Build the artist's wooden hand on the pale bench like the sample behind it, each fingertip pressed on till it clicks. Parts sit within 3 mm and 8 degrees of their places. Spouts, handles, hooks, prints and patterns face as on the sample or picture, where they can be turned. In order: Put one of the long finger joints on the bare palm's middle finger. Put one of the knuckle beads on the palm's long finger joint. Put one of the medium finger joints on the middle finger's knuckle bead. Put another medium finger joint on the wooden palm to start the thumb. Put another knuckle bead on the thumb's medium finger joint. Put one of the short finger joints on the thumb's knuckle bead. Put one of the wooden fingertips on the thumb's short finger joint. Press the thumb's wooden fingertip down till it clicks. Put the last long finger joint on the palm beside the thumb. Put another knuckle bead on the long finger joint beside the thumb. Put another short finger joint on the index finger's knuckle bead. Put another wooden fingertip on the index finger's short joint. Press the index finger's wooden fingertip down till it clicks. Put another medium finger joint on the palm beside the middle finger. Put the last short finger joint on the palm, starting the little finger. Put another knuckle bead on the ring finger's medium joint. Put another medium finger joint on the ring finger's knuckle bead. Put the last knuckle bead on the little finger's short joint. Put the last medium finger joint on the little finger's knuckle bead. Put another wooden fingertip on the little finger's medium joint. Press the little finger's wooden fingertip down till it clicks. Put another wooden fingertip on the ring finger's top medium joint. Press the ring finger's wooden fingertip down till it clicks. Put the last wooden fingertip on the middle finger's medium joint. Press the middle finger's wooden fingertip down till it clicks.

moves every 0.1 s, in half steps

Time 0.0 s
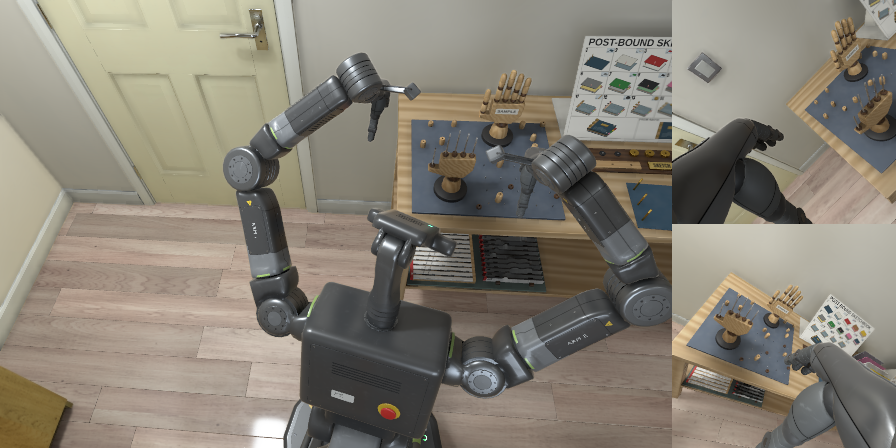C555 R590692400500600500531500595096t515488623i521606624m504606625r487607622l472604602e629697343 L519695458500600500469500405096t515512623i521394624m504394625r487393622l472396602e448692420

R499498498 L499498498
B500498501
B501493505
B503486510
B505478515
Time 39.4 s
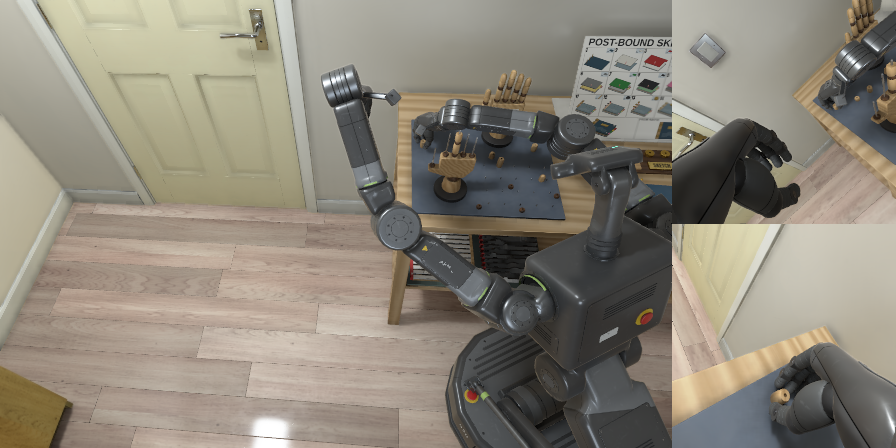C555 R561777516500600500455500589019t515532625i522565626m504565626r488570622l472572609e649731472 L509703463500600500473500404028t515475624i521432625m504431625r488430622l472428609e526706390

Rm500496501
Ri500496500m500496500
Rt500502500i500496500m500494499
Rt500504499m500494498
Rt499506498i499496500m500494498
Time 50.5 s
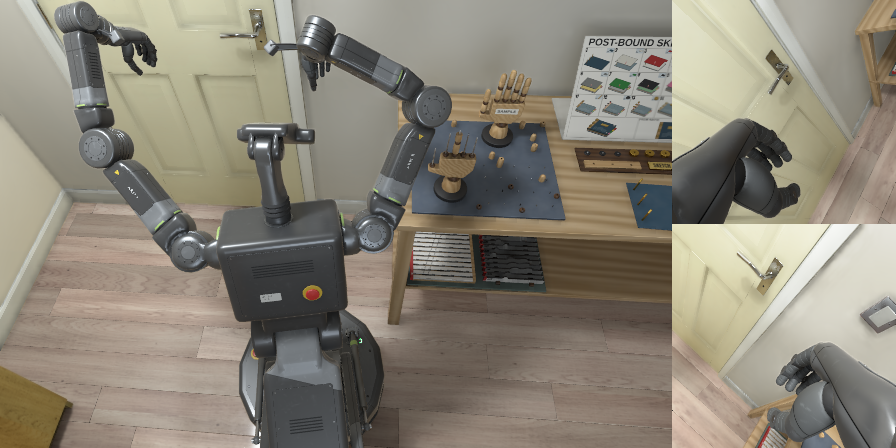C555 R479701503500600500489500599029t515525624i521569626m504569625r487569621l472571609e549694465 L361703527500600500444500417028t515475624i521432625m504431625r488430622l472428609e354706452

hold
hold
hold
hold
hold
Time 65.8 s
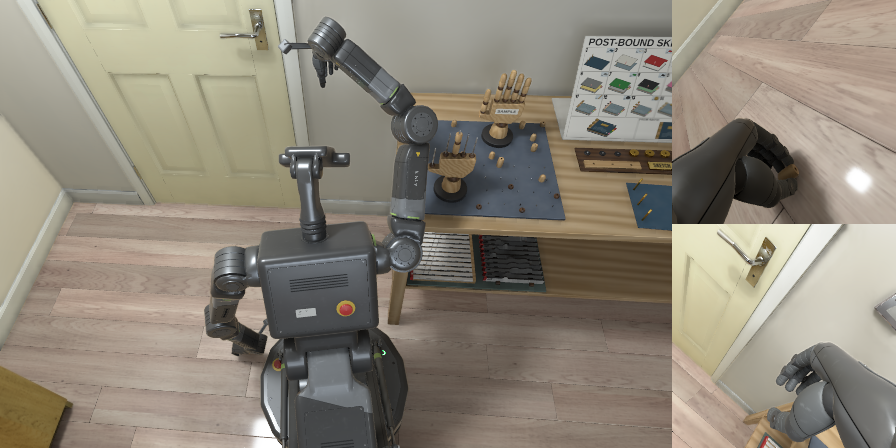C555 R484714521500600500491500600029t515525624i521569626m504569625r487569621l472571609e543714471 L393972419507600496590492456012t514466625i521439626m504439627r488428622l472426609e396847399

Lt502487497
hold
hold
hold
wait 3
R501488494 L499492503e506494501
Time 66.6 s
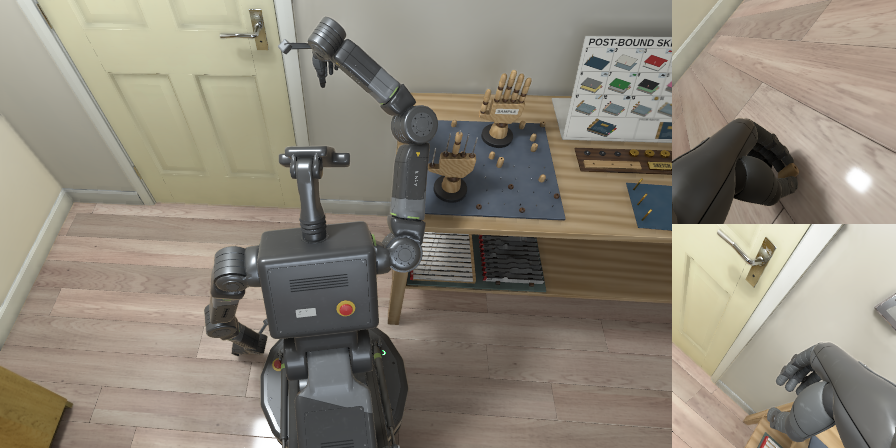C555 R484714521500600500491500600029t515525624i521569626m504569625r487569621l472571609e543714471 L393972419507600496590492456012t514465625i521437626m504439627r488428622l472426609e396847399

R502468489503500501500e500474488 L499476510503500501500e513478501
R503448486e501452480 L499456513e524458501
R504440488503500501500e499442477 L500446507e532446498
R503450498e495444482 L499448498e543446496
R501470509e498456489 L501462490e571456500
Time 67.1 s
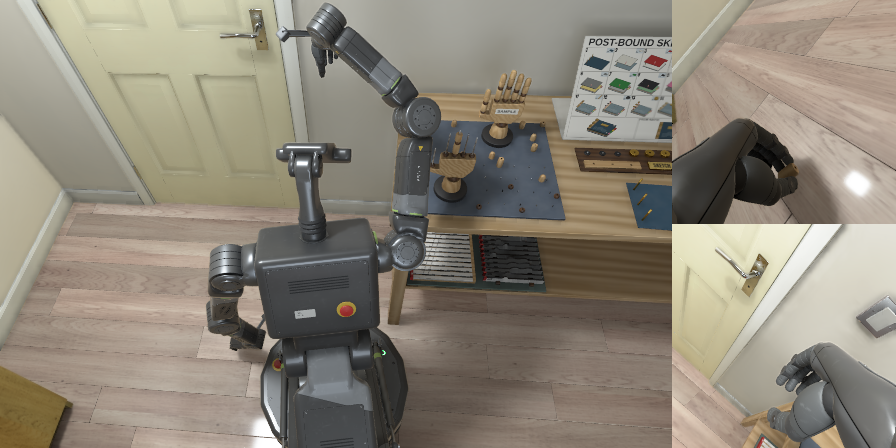C555 R484702519499600502491498600029t515525624i521569626m504569625r487569621l472571609e543702466 L393962421507600498590493456012t514465625i521437626m504439627r488428622l472426609e401837398

R500490514497500499500e498474497 L503478486498500501500e581472505
R500504512 L505492485496500500500e556490507
R502508506 Le518502503
R500500500500500500500 Le500504500
Le498502501
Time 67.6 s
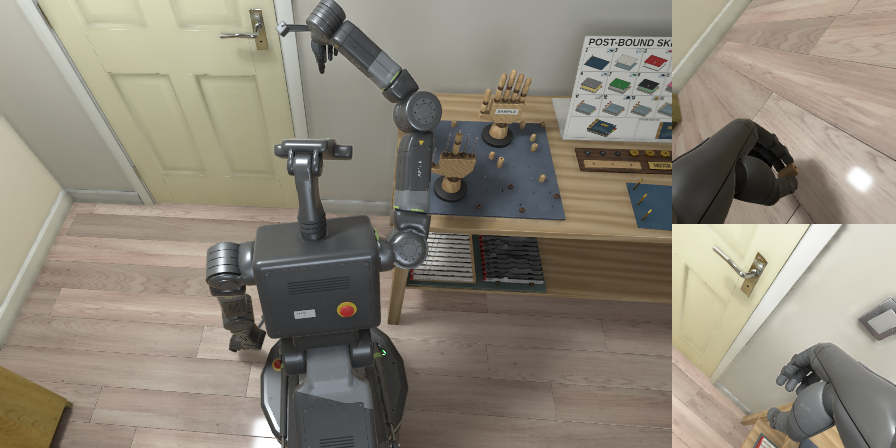C555 R484703522500600500491500600029t515525624i521569626m504569625r487569621l472571609e543699466 L393960419507600496590492456012t514465625i521437626m504439627r488428622l472426609e413833399

Le498500501
Le501500502
Le501502502
R506498494 L500494500
R516496485 L497482507502502499500
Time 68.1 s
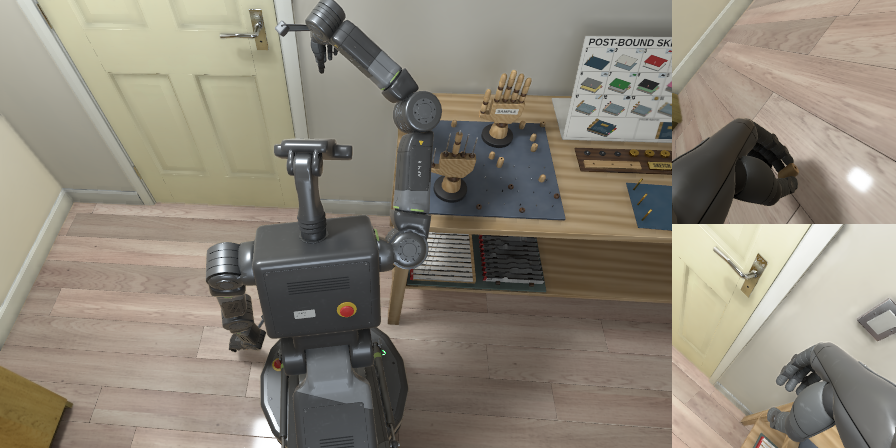C555 R484702521500600500491500600029t515525624i521569626m504569625r487569621l472571609e543699466 L393959419507600496590492456012t514465625i521437626m504439627r488428622l472426609e411833399

R526494474 L489464512502504499500
R533492467 L484446522499506498500
R537494465 L480432532498508497500
R538494463 L477416546497510495500
R540494462 L475404554497512492500
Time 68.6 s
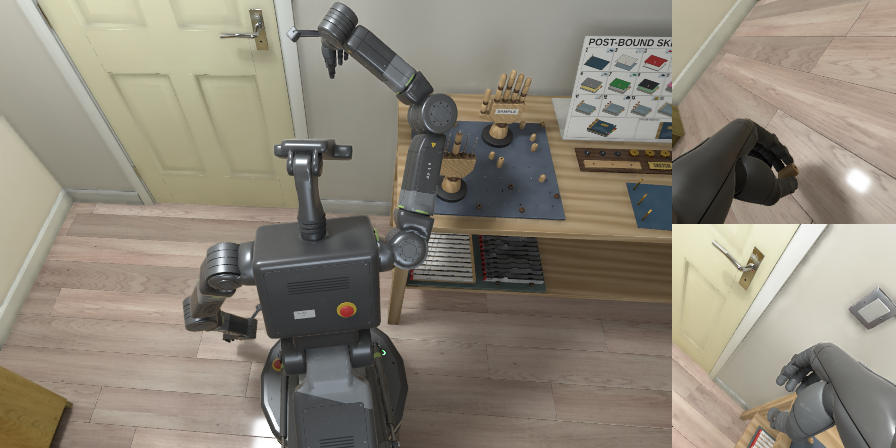C555 R491702515500600500491500600029t515525624i521569626m504569625r487569621l472571609e553699464 L389948424508600495587490452012t514465625i521437626m504439627r488428622l472426609e384823395

R540492462 L477398560497512492500
R540492462 L478400559496514493500e416430521
R540492462 L480402561497516495500e426430526
R538492463 L481400562497516495500
R533494469 L484400560497516495500
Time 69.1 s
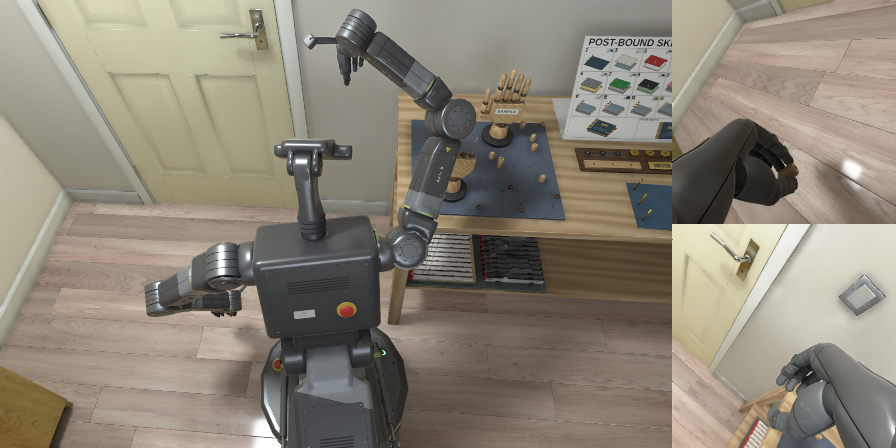C555 R502700505500600500491500600029t515525624i521569626m504569625r487569621l472571609e563700460 L383920440512599490580484442012t514465625i521437626m504439627r488428622l472426609e362806399

R524494475 L483398563498516497500
L484400560498518497500
R506498494 L487398561498518497500e460432516
L488398560499518498500e465434515
L490398559499518498500e472438511
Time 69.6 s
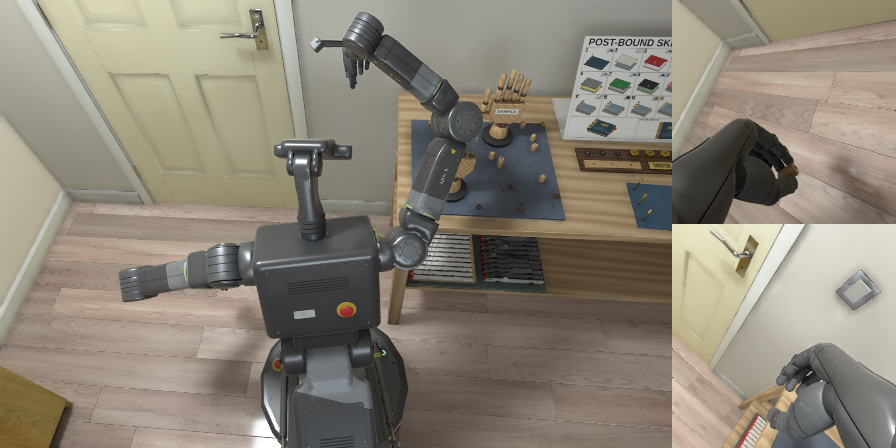C555 R504700502500600500491500600029t515525624i521569626m504569625r487569621l472571609e566700459 L379894456512598486569481430012t514465625i521437626m504439627r488428622l472426609e351788403

L491398556499520498500e475442506
L491396556499520498500
L495394555500520500500
L497394554500520500500
L499394553500520500500
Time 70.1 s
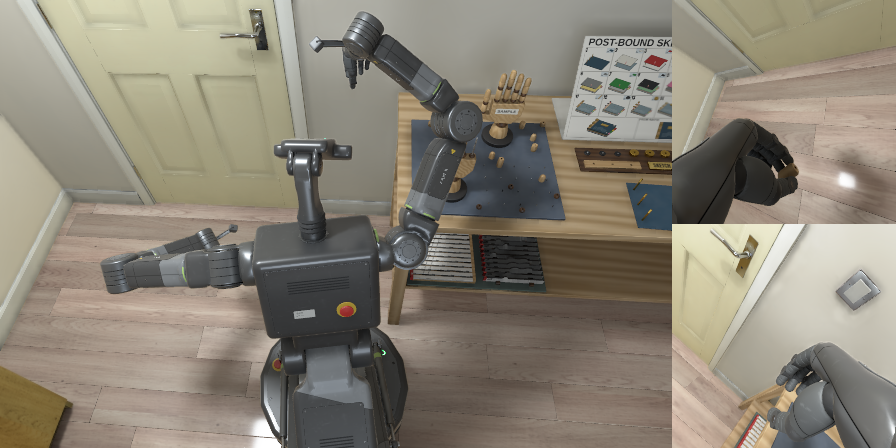C555 R504700502500600500491500600029t515525624i521569626m504569625r487569621l472571609e566700459 L377868470510598483556480420012t514465625i521437626m504439627r488428622l472426609e346775403

L499392553500520500500
L500392552501520502500
L502392551503520501500
L505394549503520501500
L506392546503520501500
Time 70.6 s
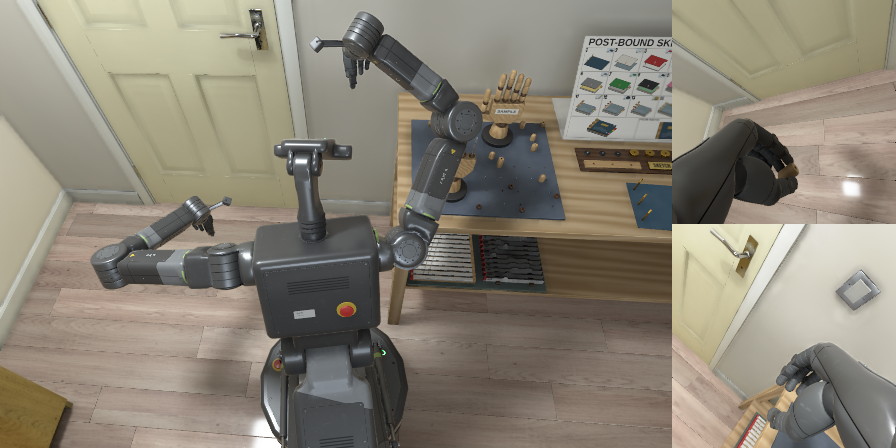C555 R504700502500600500491500600029t515525624i521569626m504569625r487569621l472571609e566700459 L377842484507598483541482411012t514465625i521437626m504439627r488428622l472426609e344767404

L508390545503520501500e499478517
L508390542503520501500e501478523
L511388543503520501500
L512390540503520501500
L513388539506520501500
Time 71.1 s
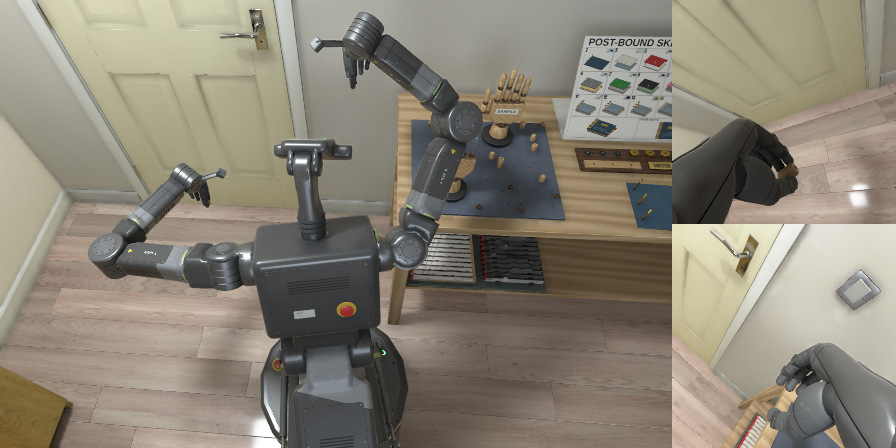C555 R504700502500600500491500600029t515525624i521569626m504569625r487569621l472571609e566700459 L379817494504599484526484405012t514465625i521437626m504439627r488428622l472426609e344762410

L514386536506518501500
L517386534506518501500
L519388533506518501500
L521388529506518501500e513476546
L522386526507516500500
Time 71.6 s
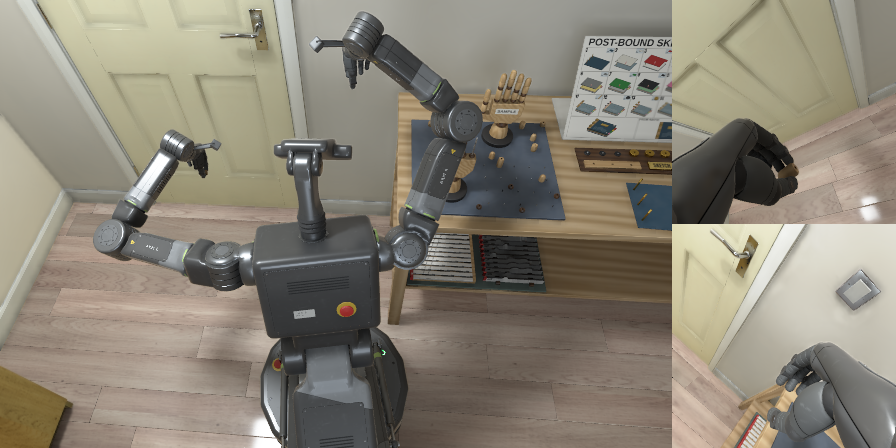C555 R504700502500600500491500600029t515525624i521569626m504569625r487569621l472571609e566700459 L383786504500599489508489401012t514465625i521437626m504439627r488428622l472426609e347758420

L524384523507516500500
L525388520507516500500
R502498499 L528384518507514500500
L530384514507512500500
L531386508506512498500
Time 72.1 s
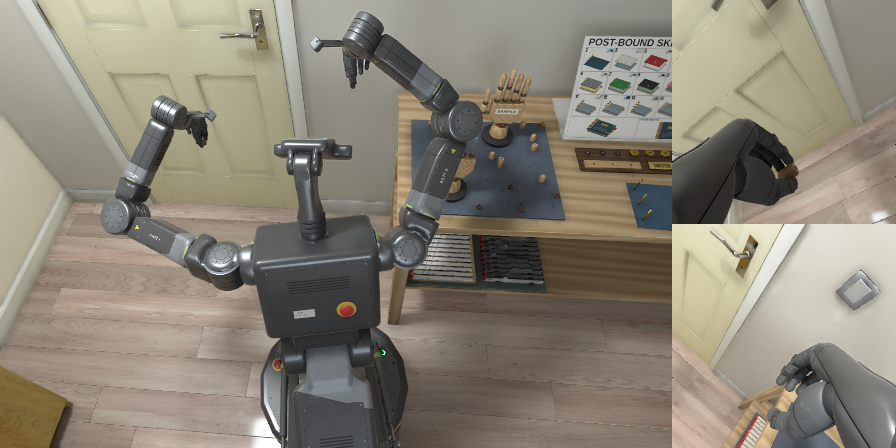C555 R504700502500600500491500600029t515525624i521569626m504569625r487569621l472571609e566700459 L389757510499600495495495400012t514465625i521437626m504439627r488428622l472426609e352750433

L529392505507510500500e528448539
L527408502507508500500
L523424499
L518446498504504500500
L513464499
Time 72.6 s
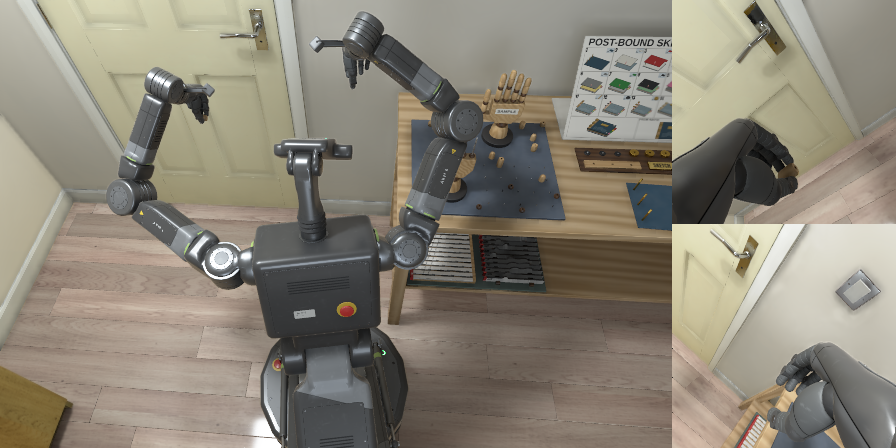C555 R505700502500600500491500600029t515525624i521569626m504569625r487569621l472571609e566700459 L395735511500600500489500401012t514465625i521437626m504439627r488428622l472426609e359739441

hold
hold
hold
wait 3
L502496496
hold
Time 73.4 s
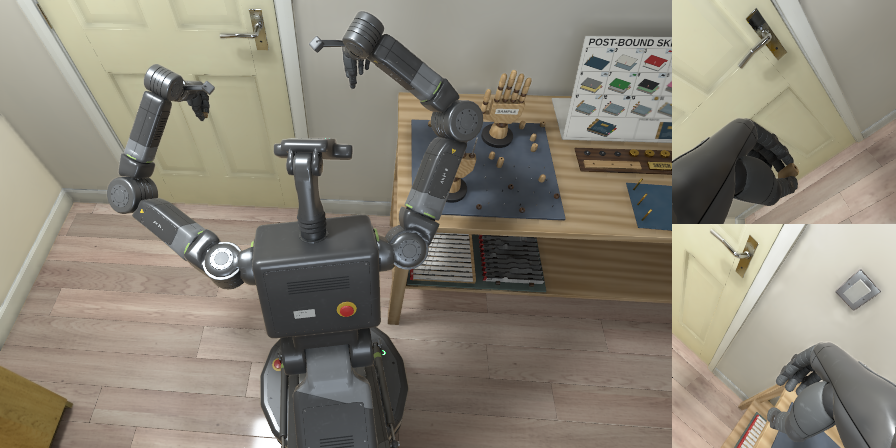C555 R504700502500600500491500600029t515525624i521569626m504569625r487569621l472571609e566700459 L396733511500600500488500401012t514465625i521437626m504439627r488428622l472426609e359739441

hold
hold
L502498499 B500499500
B499494500
B497486501
B494477502
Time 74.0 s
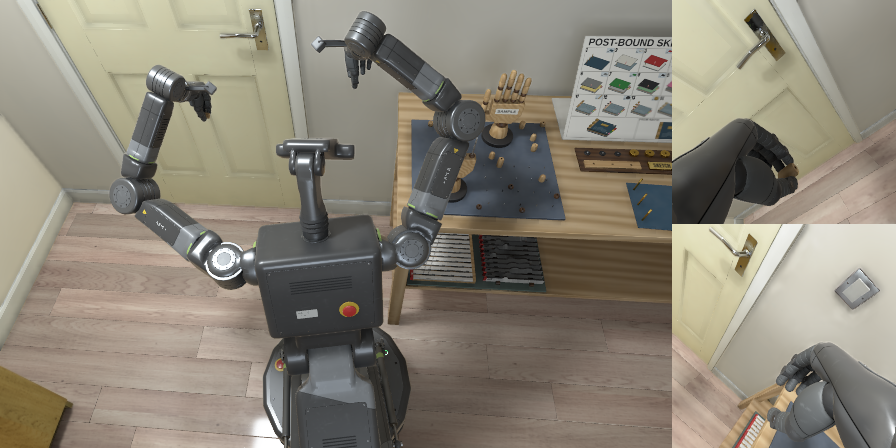C555 R507700502500600500491500600029t515525624i521569626m504569625r487569621l472571609e569700459 L399734510500600500489500401012t514465625i521437626m504439627r488428622l472426609e361739441

B492468503
B491460503
B489453503
B488448504
B486442504
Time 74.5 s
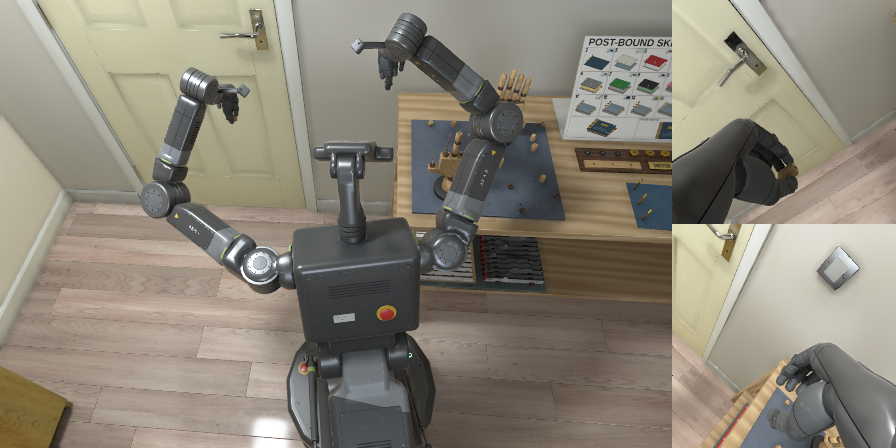C555 R529700499500600500489500599029t515525624i521569626m504569625r487569621l472571609e589700457 L421733506500600500490500401012t514465625i521437626m504439627r488428622l472426609e382738437

B485437505
B484432505
B484430505
B484428505
B484428505
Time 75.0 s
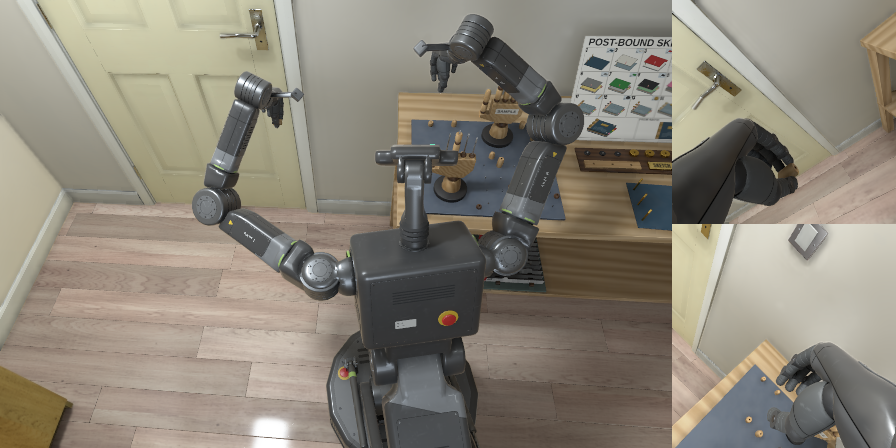C555 R563700495500600500488500599029t515525624i521569626m504569625r487569621l472571609e623700454 L455733500499600501491500400012t514465625i521437626m504439627r488428622l472426609e416738430

B483428506
B483429505
B484431505
B485435505
B486439505
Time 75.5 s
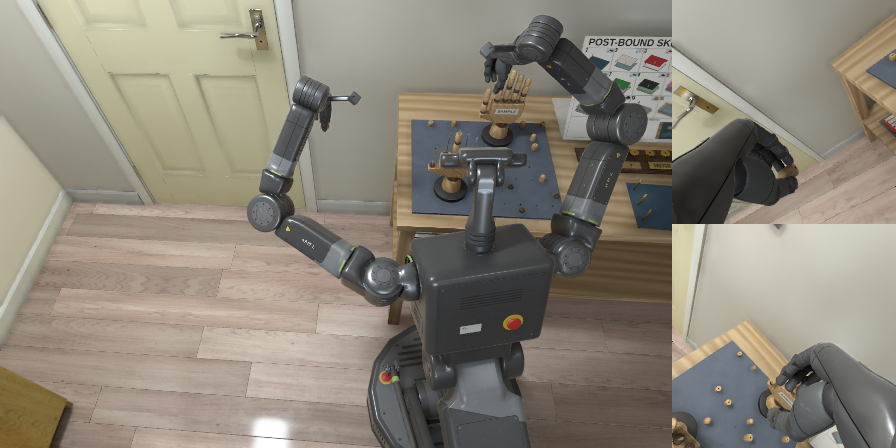C555 R597700492500600500486500599029t515525624i521569626m504569625r487569621l472571609e657700452 L488733495499600501493500400012t514465625i521437626m504439627r488428622l472426609e451739424

B487444504
B488450503
B490457503
B492466503
B494473502
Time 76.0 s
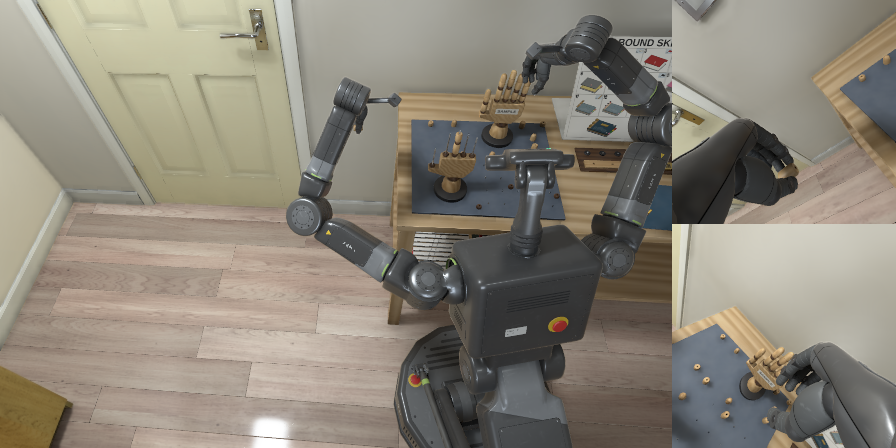C555 R619700490499600500485500599029t515525624i521569626m504569625r487569621l472571609e681700451 L510733492499600500495500400012t514465625i521437626m504439627r488428622l472426609e476739421

B496482501
B498490501
hold
hold
hold
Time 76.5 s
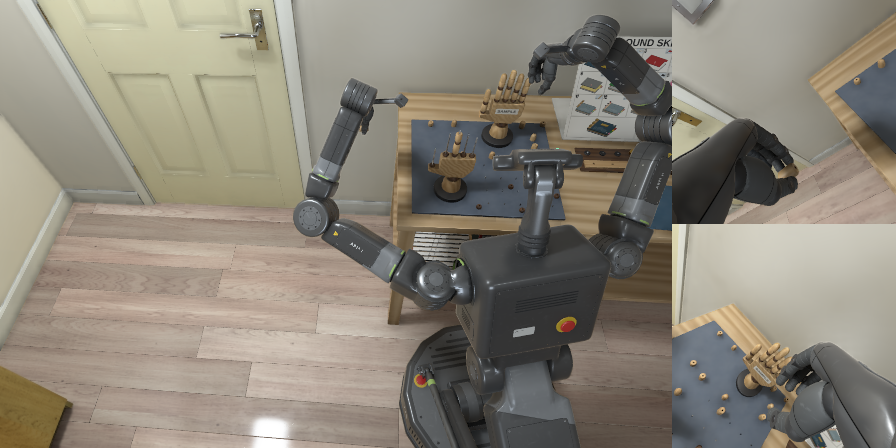C555 R621700490500600500484500599029t515525624i521569626m504569625r487569621l472571609e686700451 L513733492500600500495500400012t514465625i521437626m504439627r488428622l472426609e480739420

hold
hold
L515506505
L529516515
L550534530
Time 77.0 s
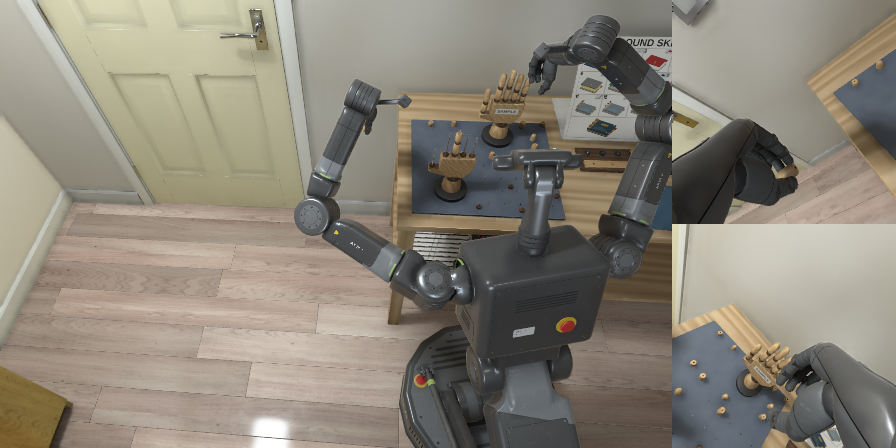C555 R621700490500600500484500599029t515525624i521569626m504569625r487569621l472571609e686700451 L516736494500600501495501400012t514465625i521437626m504439627r488428622l472426609e481739421

L568542539
L581552548
L583554549
L586556549500500500500
L583554549e546514549
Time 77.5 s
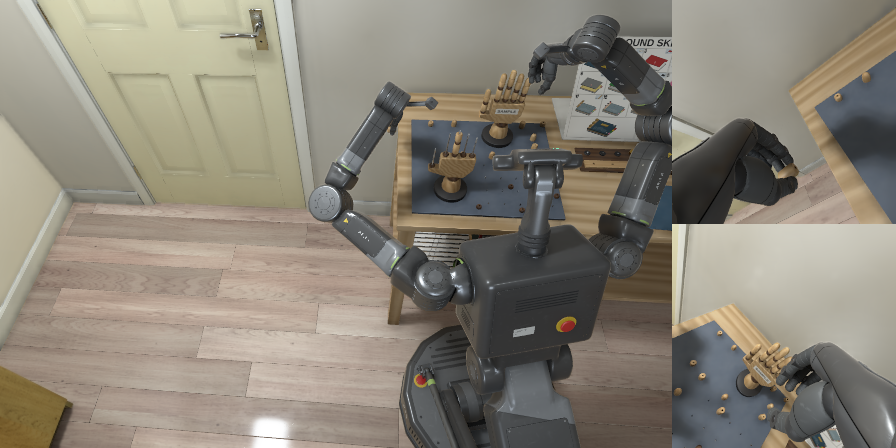C555 R622700490500600500484500599029t515525624i521569626m504569625r487569621l472571609e686700451 L536750506499600500495500400012t514465625i521437626m504439627r488428622l472426609e489744432

L585556550500500500500e547514548
L583556549
L583556549
L582556550500500500500
L572562542
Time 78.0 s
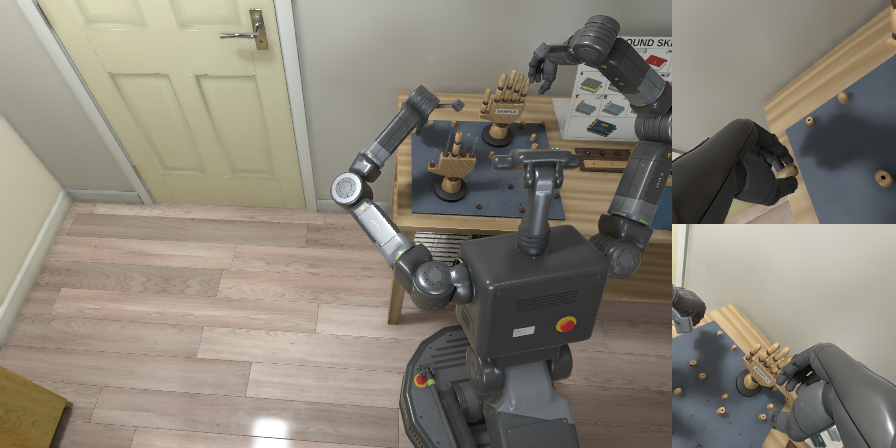C555 R622700490500600500484500599029t515525624i521569626m504569625r487569621l472571609e686700451 L556763518499600499495499400012t514465625i521437626m504439627r488428622l472426609e503748444

L557566533
L535558521
L515544509
L504526500
L501510497
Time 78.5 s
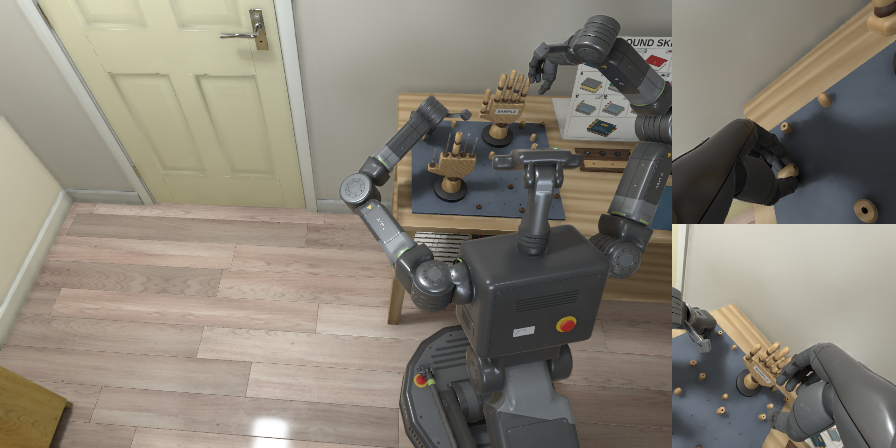C555 R622700490500600500484500599029t515525624i521569626m504569625r487569621l472571609e686700451 L564777523499600499495499400012t514465625i521437626m504439627r488428622l472426609e509755448

hold
hold
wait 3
L498496497
hold
L499496498
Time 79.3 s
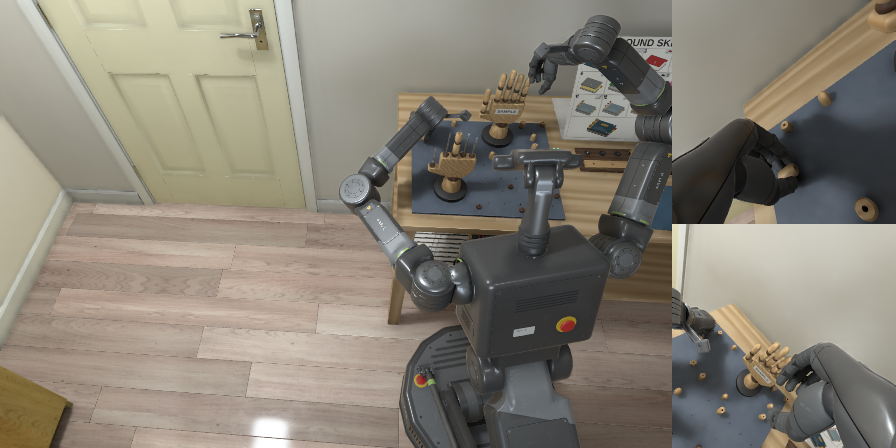C555 R622700490500600500484500599029t515525624i521569626m504569625r487569621l472571609e686700451 L564777523499600499495499400012t514465625i521437626m504439627r488428622l472426609e508755447

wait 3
L499500498
hold
L499502498
L501502497
hold
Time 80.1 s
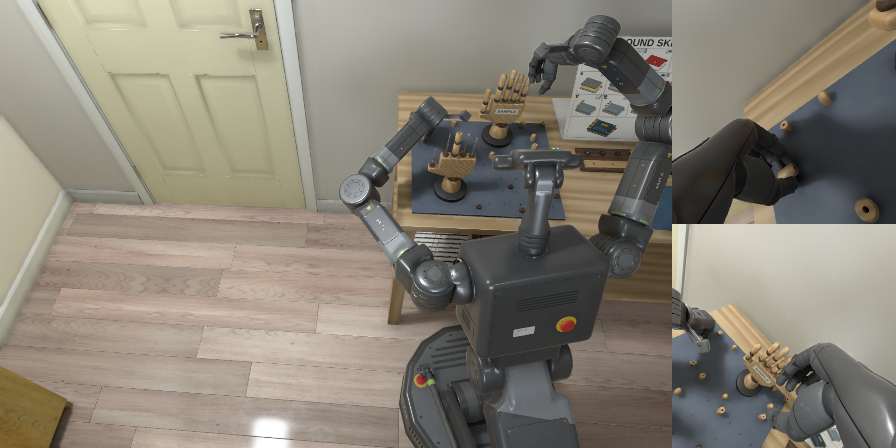C555 R622700490500600500484500599029t515525624i521569626m504569625r487569621l472571609e686700451 L564778523499600499495499400012t514465625i521437626m504439627r488428622l472426609e508755447

L499498498
hold
hold
hold
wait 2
Lt499506500i500495500m500494500
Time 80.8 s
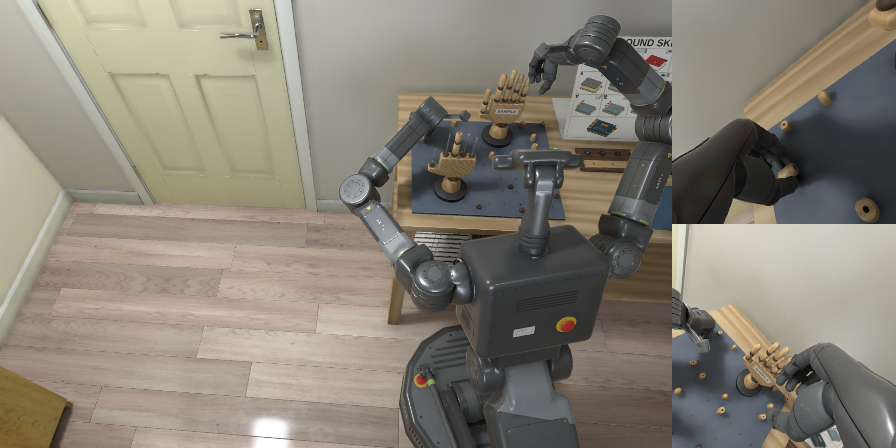C555 R622700490500600500484500599029t515525624i521569626m504569625r487569621l472571609e686700451 L564778523499600499495499400012t515465625i521437626m504439627r488428622l472426609e508755447

Lt499508499m500495499
Lt500507499m500495499
Lt499509499i500496500m500495500
L501496497t499506500m500496500
Lt499502500
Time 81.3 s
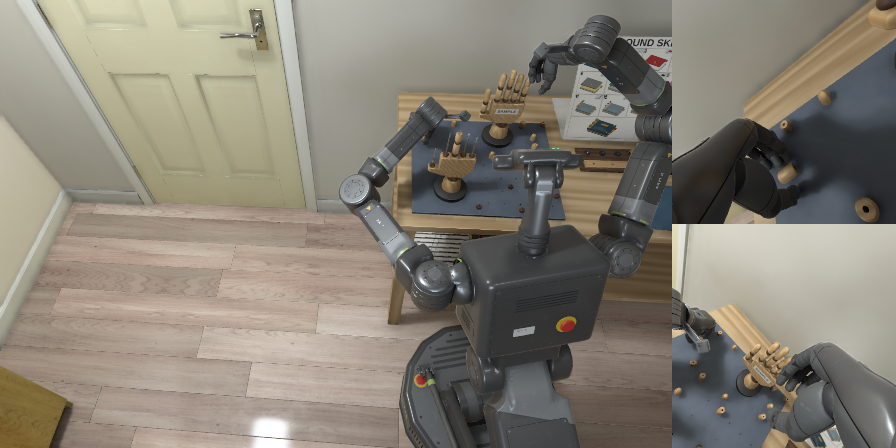C555 R622700490500600500484500599029t515525624i521569626m504569625r487569621l472571609e686700451 L564778523499600499495499400031t513477625i521430626m504430626r488428622l472426609e508756447

Li500499499
Lm500500499
hold
Lt500499500
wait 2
L499486498t502500500i500501500m500501500r500502500l500502500
L499472498
L501452497
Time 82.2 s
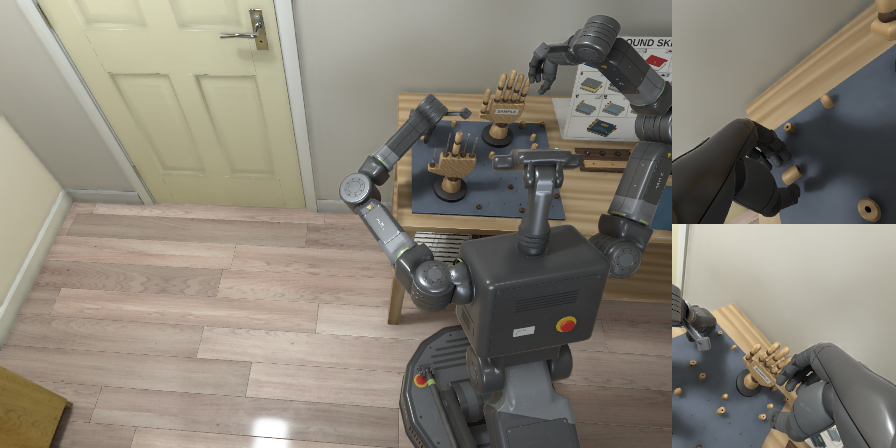C555 R622700490500600500484500599029t515525624i521569626m504569625r487569621l472571609e686700451 L564774523499600499495499400029t515475624i521431625m504431625r488430622l472428609e508754448

R499500498 L500436496
R489508502499500503500 L491422489
R478520510499502506500 L480418480500498500500
R458536520498502508500 L465422463500494500500
R442552528498502511500 L449428447500492500500
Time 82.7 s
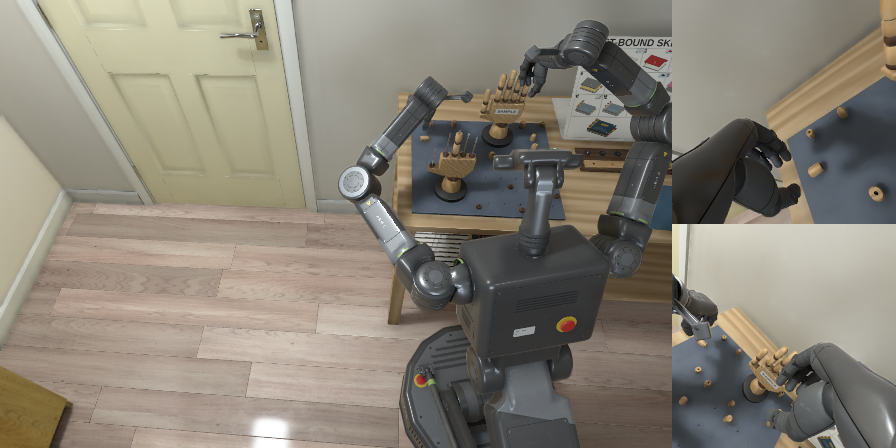C555 R616705493495600499485500599029t515525624i521569626m504569625r487569621l472571609e685702453 L559755518499600500497500400029t515475624i521431625m504431625r488430622l472428609e508745447

R432562532497502514500 L438434437500492500500e452470466
R429568534498504516500 L433436433499492498500
R428568537498504516500 L435436432500490500500
R430570535497504518500 L436438434500490500500
R433568536497504521500 L436440434500492500500e451460446
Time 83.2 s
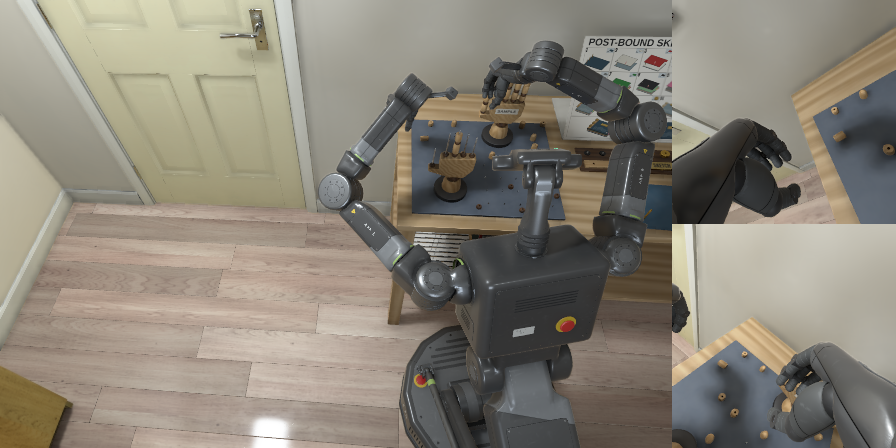C555 R597723502481598497488501599029t515525624i521569626m504569625r487569621l472571609e678711462 L542740502500600500505500400029t515475624i521431625m504431625r488430622l472428609e496739438

R434572538496506524500 L436438434500492500500e447446432
R436572537497506525500 L437436431500490500500e454438428
R440576536497506528500 L438440433497490499500e463454436
R442576540497506528500 L440442436498492501500e470460438
R445580540498508530500 L446446442500492500500e474462438
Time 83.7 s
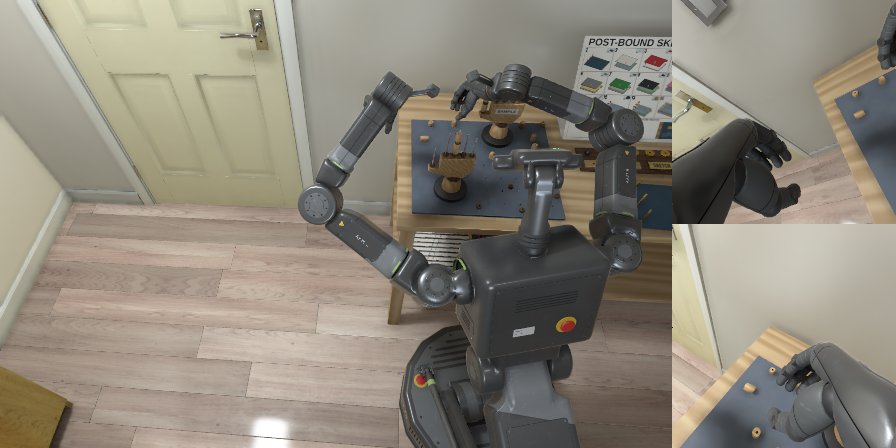C555 R580743513459591495493502600029t515525624i521569626m504569625r487569621l472571609e674724469 L526725485500600500513500401029t515475624i521431625m504431625r488430622l472428609e484726420

R448582541498508530500 L460458457500494500500e482470450
R452582540496508531500 L473468470500496500500e491478468
R457580537498508530500 L488484484e497492488
R464576533498508527500
R474562522500506519500
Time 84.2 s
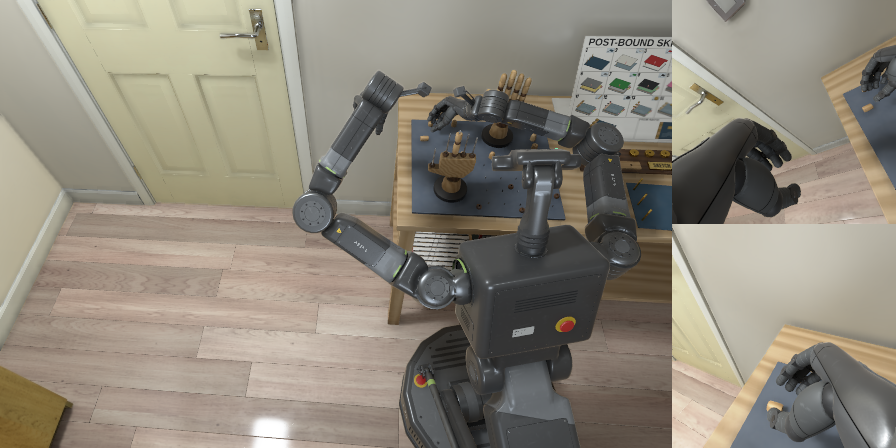C555 R568762522439579496499504600029t515525624i521569626m504569625r487569621l472571609e671742474 L520720480500600500516500401029t515475624i521431625m504431625r488430622l472428609e481721412

R488540510501504509500 L503496498
R497520502500502504500
hold
hold
hold
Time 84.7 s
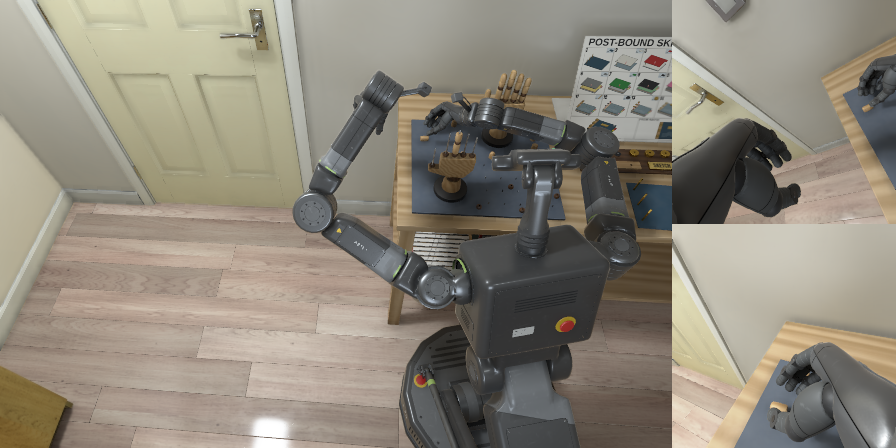C555 R566768524435576497500504600029t515525624i521569626m504569625r487569621l472571609e671746475 L520720480500600500516500401029t515475624i521431625m504431625r488430622l472428609e481721412

hold
hold
L504498500
L506498498
hold
L503496498
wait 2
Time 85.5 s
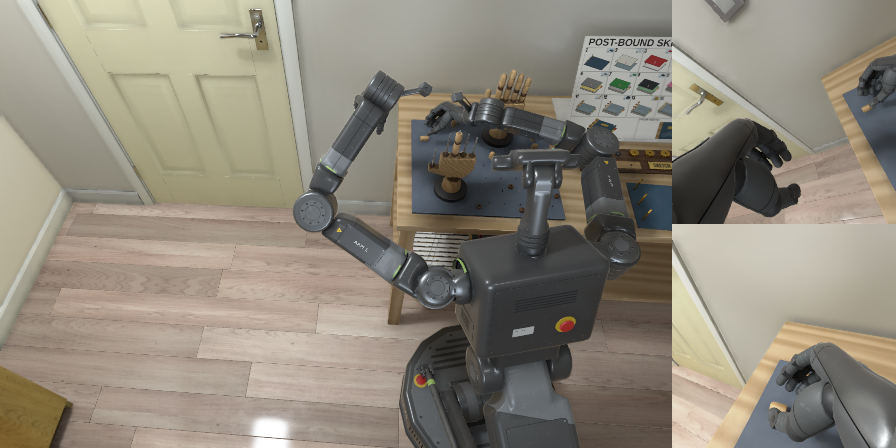C555 R566768524436576498501504600029t515525624i521569626m504569625r487569621l472571609e671746475 L521720480500600500516500401029t515475624i521431625m504431625r488430622l472428609e482721412

Rt506497501i500503500m499495501r499495501l499494500
Rm500491497r499491497l500491499
Rt505497500m501491496r500491497l500491499
Rm501491496r501491497l502492498
Rm500491496r501492496l502492498
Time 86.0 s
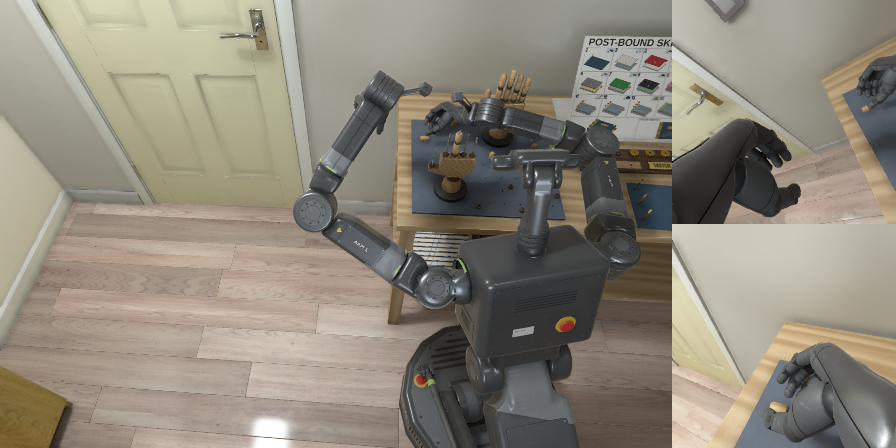C555 R566768524436576498500504600028t521521625i521572626m505557621r487558618l472559608e671746475 L521720480500600500516500401029t515475624i521431625m504431625r488430622l472428609e482721412

Rm500492496r501492496l503493498
Rm500492495r501492496l503493497
Rm501492495r501492495l503493497
Rm500492494r501492495l503493497
Rm500493494r501493495l503493496
